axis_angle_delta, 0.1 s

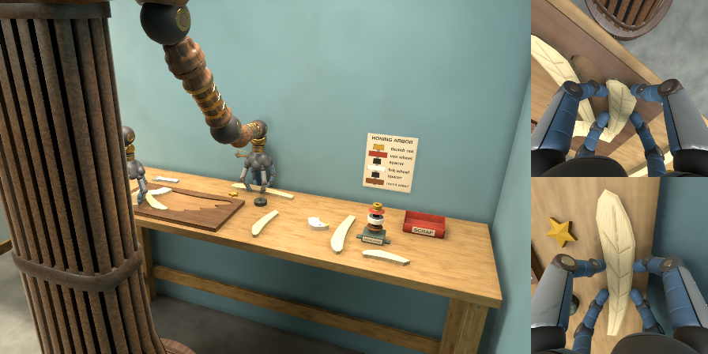R 751 -221 883, 0 0 -100, 67 -74 0, 67, tips 0 -46 178, 44 1 178, 1 41 178, -42 -1 178. L 398 223 899, 0 1 -100, -99 13 0, 61, tips 0 40 179, 39 -1 179, 1 -40 178, -42 0 179. Base. Camera -871 -900 1664, 86 34 -38, 37 -93 0

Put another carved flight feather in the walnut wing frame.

right position: 0.0 0.0 0.0; gripper: 5.2; thumb: 0.0 0.4 -0.1; index: -0.8 -0.2 -0.2; middle: -0.1 -0.4 -0.1; ring: 0.4 0.1 -0.1
left position: 0.1 0.1 -0.2; rotation: -0.09 0.74 0.67 0.7; gripper: 4.6; thumb: 0.0 -0.1 0.0; index: -0.1 0.1 0.0; middle: -0.1 0.1 0.0; ring: 0.2 -0.1 0.0
base: 0.0 0.0 0.0
